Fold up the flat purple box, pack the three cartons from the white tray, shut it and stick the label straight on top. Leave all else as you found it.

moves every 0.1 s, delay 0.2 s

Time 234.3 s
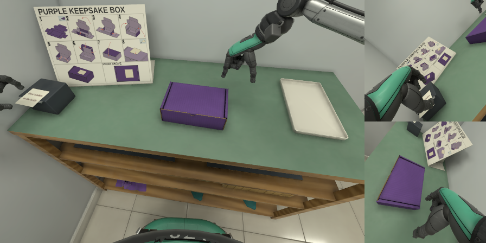C553 R545580362515598491416518551059t515495624i515594627m506543574r490540566l479539559e602532283 L374575332512588545464546419030t515484624i515422626m506457574r490460566l479461560e375521213 E503547

L472518498512490494500e504545490
L490523507515496496500e506550498
L501521512514499498500e506545504
L503512508508500499500
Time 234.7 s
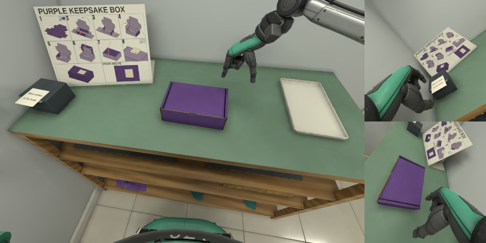C553 R545580362515598491416518551059t515495624i515594627m506543574r490540566l479539559e602532284 L356579326510583556486556419030t515484624i515422626m506457574r490460566l479461560e377535206 E503547

hold
hold
hold
hold
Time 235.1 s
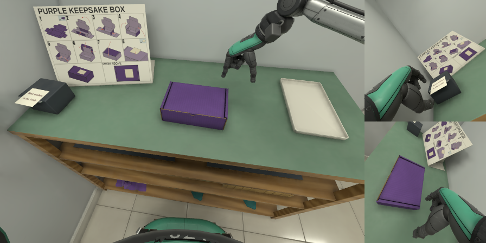C553 R545580361515598491416518551059t515495624i515594627m506543574r490540566l479539559e602532283 L356584330512574566487567427030t515484624i515422626m506457574r490460566l479461560e378548207 E503547

L503511505506499499500t500498500i500502500
L506523512513499498500t500495500i500505500
L509527518515500498500i500505500e521560517
L510524521513500498500t500496500i500505500e524556523
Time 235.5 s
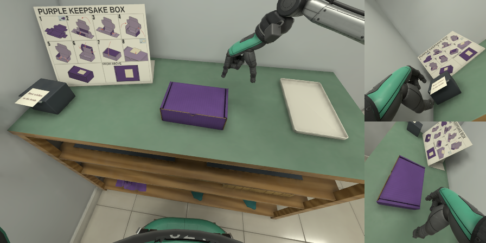C553 R545580362515598491416518551059t515495624i515594627m506543574r490540566l479539559e602532283 L357586331511572568488569429029t515484624i515423626m506457574r490460566l479461560e379551207 E503547

L510515524509500498500t500496500i500505500e522543525
L508505524i500506500e518532525
L505499517t500497500i500506500e512520518
Lt500497500i500506500
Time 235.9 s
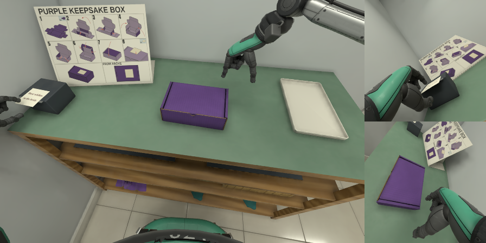C553 R545580362515598491416518551059t515495624i515594627m506543574r490540566l479539559e602532283 L361596340514558580491581443021t515478624i515429626m506457574r490460566l479461560e388574216 E503547

L500499500t500496500i500506500
Lt500496500i500506500
Lt500496500i500506500
Lt500496500i501506500
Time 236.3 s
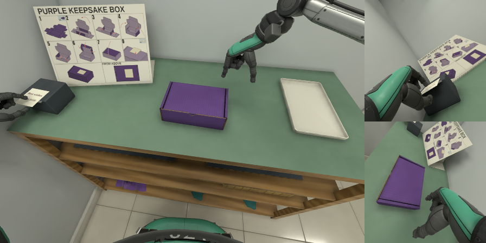C553 R545580361515598491416518551059t515495624i515594627m506543574r490540566l479539559e602532283 L362596344514558581491582443013t515474624i516436626m506457574r490460566l479461560e391579221 E503547

Lt500496500i501507500
Lt500496500i501507500
Lt499496500i500506499
Lt499496500i500504499
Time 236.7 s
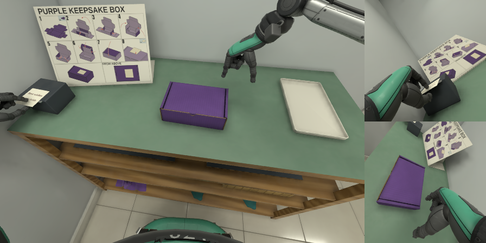C553 R545580361515598491416518551059t515495624i515594627m506543574r490540566l479539559e602532283 L362596344513558581491582443004t515470624i516444626m506457574r490460566l479461560e391579221 E503547

Lt500495500
Lt501497499i501504499
Lt501493498i502509497m500500498r500500498l500500498
Lt501490496i502514495m500500497r500500497
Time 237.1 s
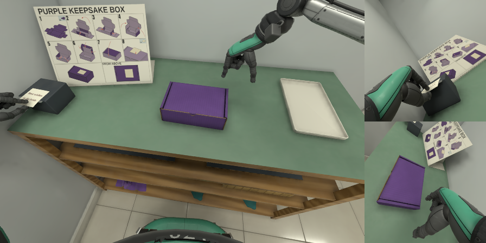C553 R545580362515598491416518551059t515495624i515594627m506543574r490540566l479539559e602532283 L362595344513558581491582443000t515466625i517448626m506457574r490460566l479461560e391579221 E503547

Lm500500497r500500497l501500497
L500500500m500500497r500500497
L500499500m500500497r500500497l501499498
L500498500i502511496m500500497r500500497l500500498
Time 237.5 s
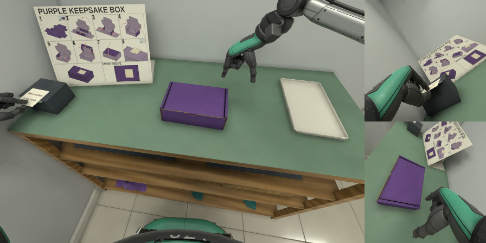C553 R545580362515598491416518551059t515495624i515594627m506543574r490540566l479539559e602532283 L362595344513557581491582443000t515465624i517450625m506457571r490460563l479461557e391579221 E503547

L500498500m500500497r500500497l500500498
Lm500500497l500500498
Lm501500497r500499498l500499498
hold
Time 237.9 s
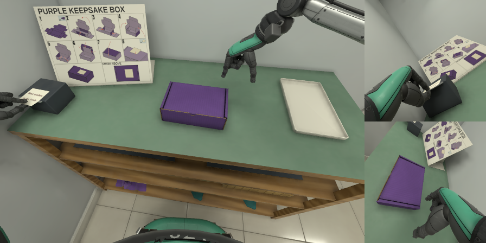C553 R545580362515598491416518551059t515495624i515594627m506543574r490540566l479539559e602532283 L362594345513557581491582443000t515464623i517451625m506457567r490460560l479460554e391578221 E503547

Lm500499498r499499498l500499498
Rt500501500i500507498 L500500499
Rt500506500i500501499 L499496495
Rt500512500i500495499 L497490488i502511496m500499499r500498499l500499499
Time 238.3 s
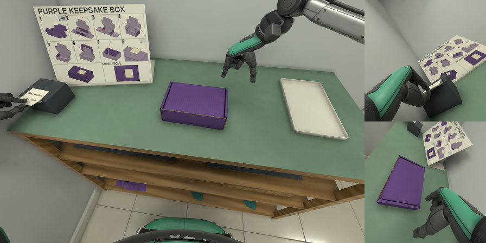C553 R545580362515598491416518551059t515495624i515594627m506543574r490540566l479539559e602532283 L362594345513557581491582443000t515463623i517451625m507456564r490459557l479459552e391578221 E503547

Rt500511500 L495481481
Rt500509500i500497498 L496472479
Rt500503500i500494499 L506469481
Rt500503500i500497500 L520473485
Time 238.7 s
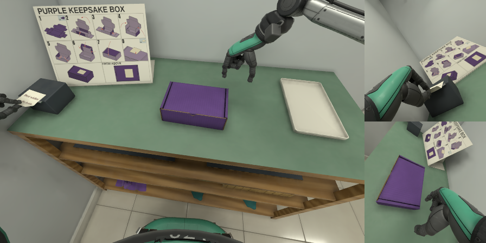C553 R545580361515598491416518551046t515506625i515590627m506543574r490540566l479539559e602532283 L361590340513558581491582443000t515463623i518453624m506455563r490458556l478458551e390576216 E503547

Ri500496500 L537483493500499499500
Rt500503500i500496500 L551492501500499498500e507497481
Rt500499500i500501500 L558498504e506497485
Rt500501500i500498500 L560500505500500498500e504498489
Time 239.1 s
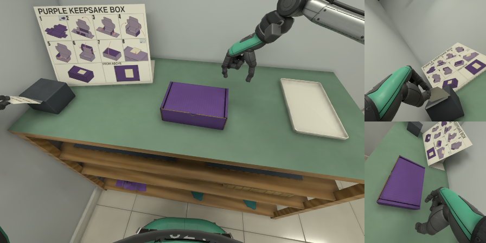C553 R545580362515598491416518551039t515510625i515586626m506543574r490540566l479539559e602532283 L369579334513558581492582443000t515463623i518453624m506455563r490457556l478458551e391572206 E503547

Rt500509499i500490499m500500498r500500498l500500499 L560500505
Rt500500499i500499500m500501500r500500499l500499500 L559499505500499498500
Rt500497500m500500501r500500501 L546498503
Ri500505500m500500501r500500501l500500501 L526499501
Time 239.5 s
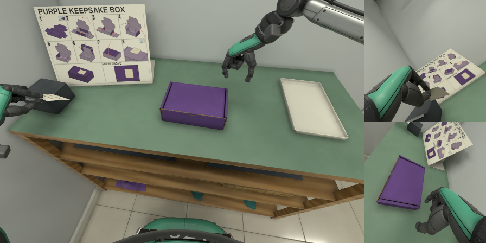C553 R545580361515598491416518551034t515513624i515580625m506543574r490540566l479539559e602532284 L394579336514558581494582443000t515463623i518453624m506455563r490457556l478458551e393571201 E503547

L510500500
Lt502492498i501508497
hold
hold
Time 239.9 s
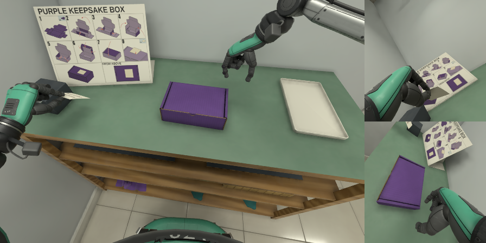C553 R545580362515598491416518551038t515511624i515583625m506544574r490540566l479539560e602532283 L407579337513557581496582443000t515463623i518453624m506455563r490457556l478458551e392570201 E503547

L500499500
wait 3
L500500500
hold
hold
L500500499
hold
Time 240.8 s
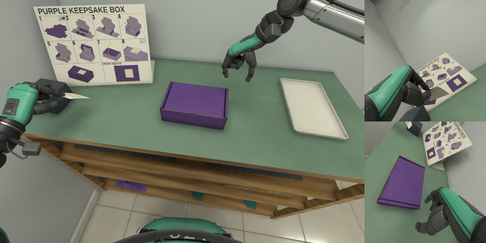C553 R545580361515598491416518551038t515511624i515583625m506544574r490540566l479539560e602532283 L407579337514557581495582443000t515463623i517453624m506455563r490457556l478458551e392570201 E503547

hold
hold
L496499502499499502500
L492498505498498504500
L488497509497496507500
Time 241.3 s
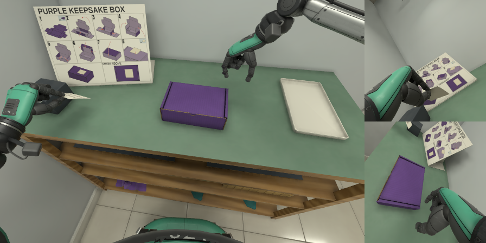C553 R545580362515598491416518551038t515511624i515583625m506544574r490540566l479539560e602532283 L407579337514557581495582443000t515463623i517453624m506455563r490457556l478458551e392570201 E503547

L485494513497495509500
L487491517497495510500e470457524
L492489520498495511500
L500488523499496511500
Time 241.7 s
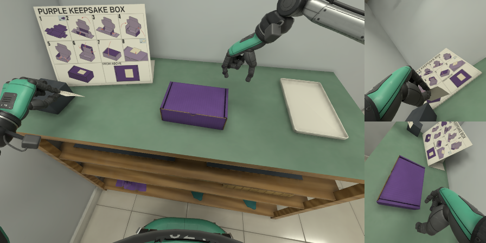C553 R545580362515598491416518551038t515511624i515583625m506544574r490540566l479539560e602532283 L402577341504561579491579439000t515463623i517453624m506455563r490457556l478458551e384561205 E503547

L506487524500496510500t503492497e483465537
L513488525501498508500e487467540
L520489525502499507500e491471542
L527490525502499506500e495476544
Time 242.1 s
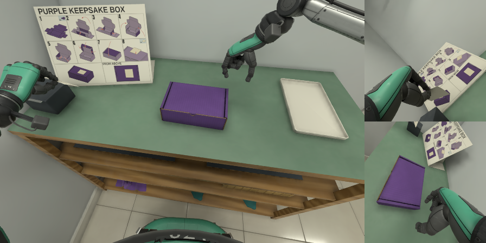C553 R545580362515598491416518551038t515511624i515583625m506544574r490540566l479539560e602532283 L401572350490562578483576437000t515463623i517453624m506455563r490457556l478458551e374544219 E503547

L533493524502500505500
L539494523503501503500
L545496521504502502500
L549499517504502501500
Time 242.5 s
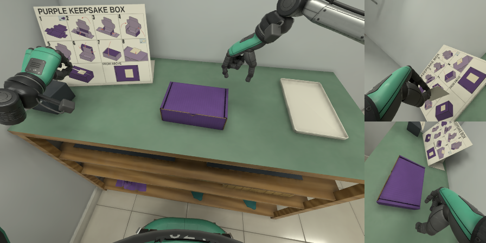C553 R545580362515598491416518551038t515511624i515583625m506544574r490540566l479539560e602532283 L411568361484559579476576439000t516463623i517453624m506455563r490457556l478458551e372534238 E503547

L551501513503502499500
L552503509503503498500
L552505506502503497500
L552505502502503496500
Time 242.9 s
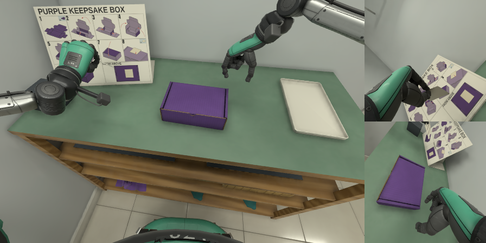C553 R545580362515598491416518551038t515511624i515583625m506544574r490540566l479539560e602532283 L432567369486554583474579444000t516463623i517453624m506455563r490457556l478458551e377529258 E503547

L552506499502502495500
L552507496501502494500
L552508493500502493500e529506533
L551508489500502493500e530508530
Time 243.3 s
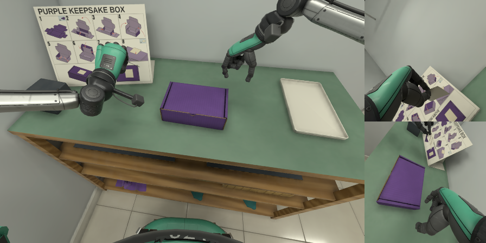C553 R545580362515598491416518551038t515511624i515583625m506544574r490540566l479539560e602532283 L454570371492552585477582448000t516463623i517453624m506455563r490457556l478458551e386530276 E503547

L551507487500502492500e530509527
L550507484499501492500e533513525
L549507481499501492500e531521520
L548507478498501491500e529527515
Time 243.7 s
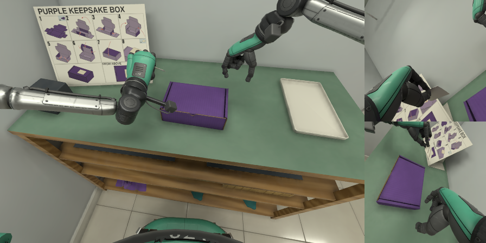C553 R545580361515598491416518551038t515511624i515583625m506544574r490540566l479539560e602532283 L477573367500553585484584448000t516463623i517453624m506455563r490457556l478458551e399533289 E503547

L547507476497501490500e529532510
L545505473496500490500e529539505
L542504472496500490500e528544499
L534504476497500491500e524539496
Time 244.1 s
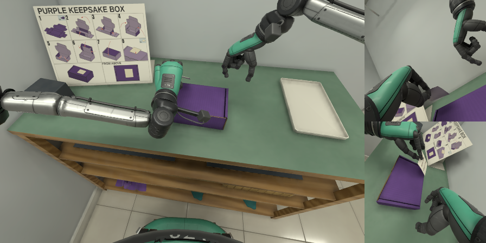C553 R545580361515598491416518551038t515511624i515583625m506544574r490540566l479539560e602532283 L498576358509555583495584446000t516463623i517453624m506455563r490457556l478458551e412544296 E503547

L524502483498500494500e519528495
L512501491499500497500e510516496
hold
L500499499
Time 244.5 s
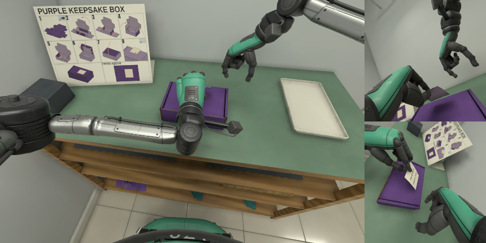C553 R545580361515598491416518551038t515511624i515583625m506544574r490540566l479539560e602532283 L513578348515557580505581441000t516463623i517453624m506455563r490457556l478458551e422560295 E503547

hold
hold
hold
R491502498 L503507502500498503500e506508497
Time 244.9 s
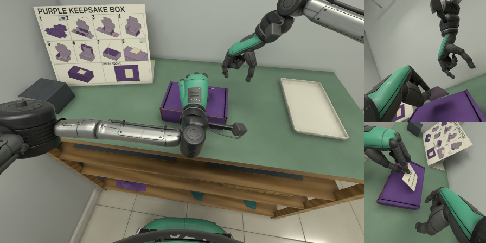C553 R545580361515598491416518551038t515511624i515583625m506544574r490540566l479539560e602532283 L514578347516557580506581441000t516463623i517453624m506455563r490457556l478458551e423561294 E503547

R481505496 L505515503501497505500e511516495
R473507495 L504516502501498505500e509514495
R468509495 L502514501501499503500e506508497
R465508494 L500512498
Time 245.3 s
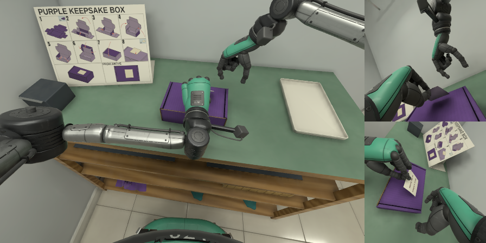C553 R540581361515598491416518551038t515511624i515583625m506544574r490540566l479539560e601533284 L515582348511558581504581442000t516463623i517453624m506455563r490457556l478458551e426565293 E503547

R468510493 L499512495
R479512491 L499510494
R490513491500500501500 L499510494
R498509494
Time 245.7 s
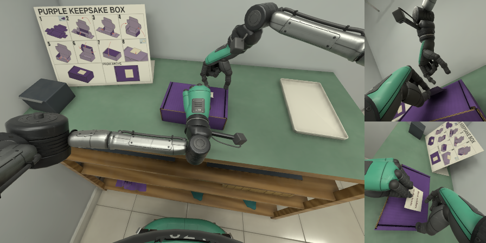C553 R527586358516598491416518551038t515511624i515583625m506544574r490540566l479539560e596534288 L516588347509557582503582442000t516463623i517453624m506455563r490457556l478458551e427568292 E503547

L500502499
hold
hold
hold
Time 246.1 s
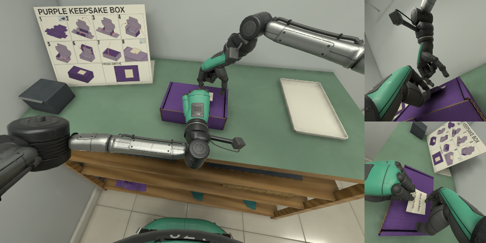C553 R525589356515598491416517551038t515511624i515583625m506544574r490540566l479539560e596536288 L515590346509557582503582443000t516463623i517453624m506455563r490457556l478458551e427569291 E503547

R500500500
R500503499
R499508496
R499510496
R500508497
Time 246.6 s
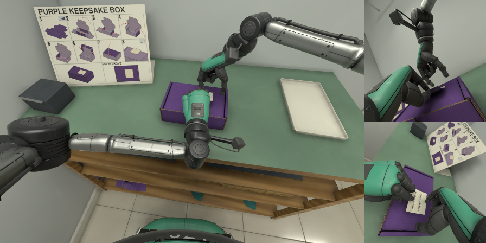C553 R525590356515599491416517551038t515511624i515583625m506544574r490540566l479539560e596536287 L515590346509557582503582442000t516463623i517453624m506455563r490457556l478458551e427569291 E503547

R500507499
R500506500
R500506500
hold
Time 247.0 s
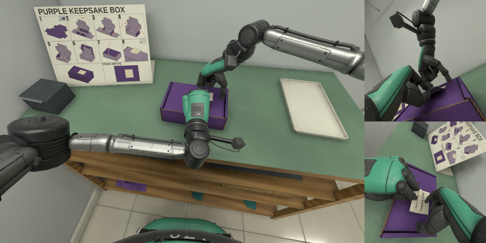C553 R525593355515599491416517551038t515511624i515583625m506544574r490540566l479539560e597538287 L515590346509557582503582442000t516463623i517453624m506455563r490457556l478458551e427569291 E503547

hold
R501504499 Lt503493498i501505498
Lt501498499i500502499
Ri500503501 Lt500501500i500499500
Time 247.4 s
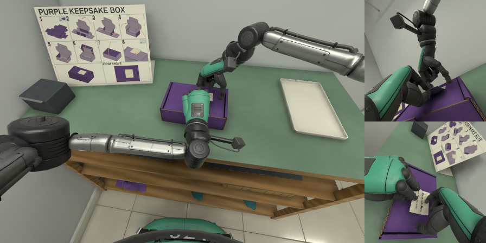C553 R525594355514599492416516551037t515511624i515581625m506544574r490540566l479539560e597538287 L515590346509557582503582443000t516463623i517453624m506455563r490457556l478458551e427569291 E503547

Lt500501500
Lt500501500i499497501
Lt500501500i499496502
Ri500504500 Lt500505500i498490502m500501502r500501502l500501501
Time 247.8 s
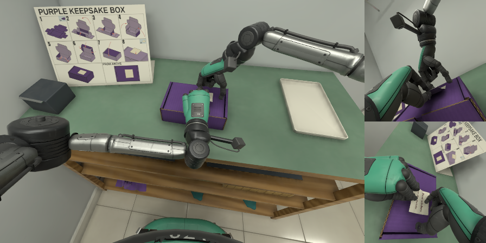C553 R525593355514599492416516551037t515510624i515581626m506544574r490540566l479539560e597538287 L515590346509557582503582443000t515466623i518454624m506455563r490457556l478458551e427569291 E503547

Lt500514501i498481502m500501505r500503503
Lt500519500i498482500m500500506r500502506l501502505
Lt501517500m500500503l501501503
Ri500505500 Lt501512499m500502504r500500503l501501506
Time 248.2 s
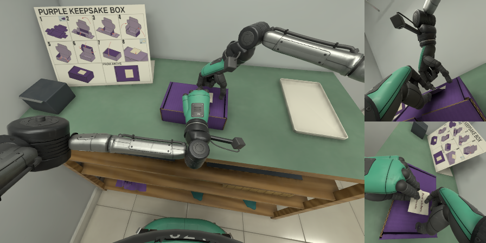C553 R525593355514599492415516551037t515510624i515582626m506544574r490540566l479539560e597538287 L515590346509557582503582443008t515472624i516443626m506456565r490459558l478459551e427569291 E503547

Lt501509500m500502504r500500502
L501500498499500500500m500501504r500500502l500501504
Lr500500502
Ri499506500 Lt501506501m500499502r500500502
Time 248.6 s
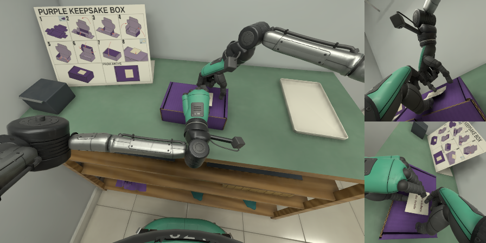C553 R525593355514599492415516551037t515510624i515581626m506544574r490540566l479539560e597538287 L515590347509557582503582443024t515484623i515431625m506457571r490460563l479461558e427569291 E503547

Lr500500502
Ri499506499
Lt501505501
hold
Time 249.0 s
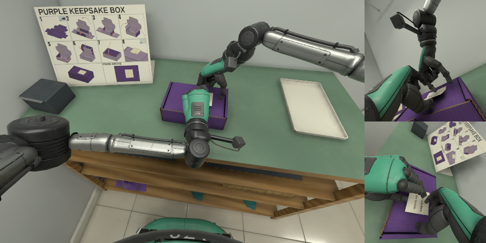C553 R525593355514599492415516551038t515510624i515582626m506544574r490540566l479539560e597538287 L515589346509557582503582442026t515484624i515431625m507457574r490460565l478461560e427569291 E503547

Ri500506500 Lt501504500
L499502499t501504500
L493500494
Ri500506501 L484499491501501501500
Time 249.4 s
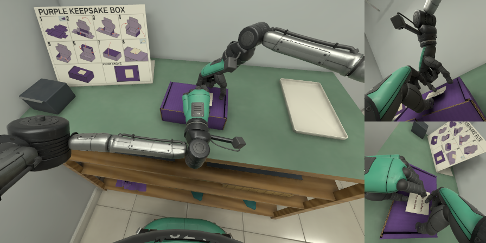C553 R525594355514599492415516551038t515510624i515583625m506544574r490540566l479539560e597538287 L515589346509557581503582442025t515484624i515431625m507457574r490460566l478461560e427569292 E503547

L471498496502502502500t500503500e470490495
L461497505502503502500t499501500e459484492
L456497510503504501500t499499500e455481488
L456498513503504501500t499495500e456480485
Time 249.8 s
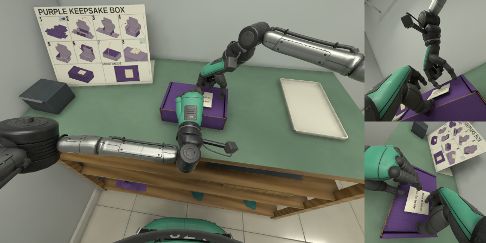C553 R525593355514599492415516551038t515510624i515583625m506544574r490540566l479539560e597538287 L508589343510556582501582443028t516486624i515431625m507457574r490460566l478461560e420567290 E503547

Ri500506500 L462498521503505502500t499493500e464480486
L470500528504505503500t500493500e474482489
L480504527504504502500t500494500
L489508520502503501500t500495500
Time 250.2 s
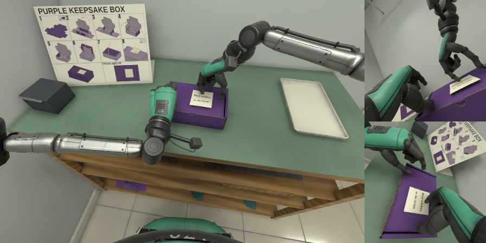C553 R525593355514599492416516551038t515510624i515582626m506544574r490540566l479539560e597538287 L491587349514553584495585447024t515483624i515431625m507457574r490460566l478461560e402559284 E503547

L496512511
L499512504
L500509501
Ri500506500 Lt499505501
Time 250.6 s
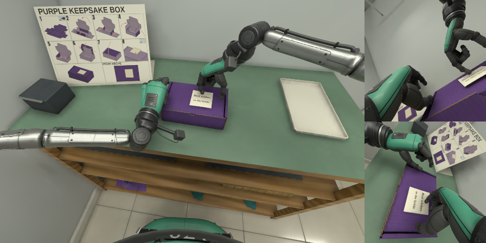C553 R525593355514599492416516551038t515510624i515582626m506544574r490540566l479539560e597538287 L485590358517550585491587451016t515474624i515431625m507457574r490460566l478461560e399556282 E503547

Lt499507501
L500505502t499509501
R499505499 Lt499510501
R498505491 Lt499512502
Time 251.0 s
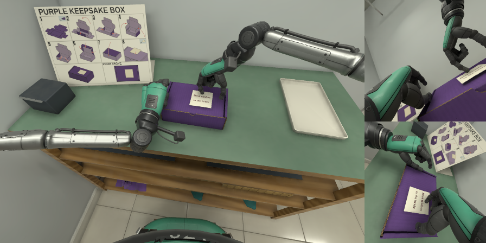C553 R525593355514599492416516551038t515510624i515583626m506544574r490540566l479539560e597538287 L485591358516550585491586450011t515469623i515431625m507457574r490460566l478461560e399557283 E503547

R496505482e507498495 Lt499513502
R495506476e510495493 Lt500514502
R495506475i502500500e509498493 Lt500515502
R498507476i503497500e510500492
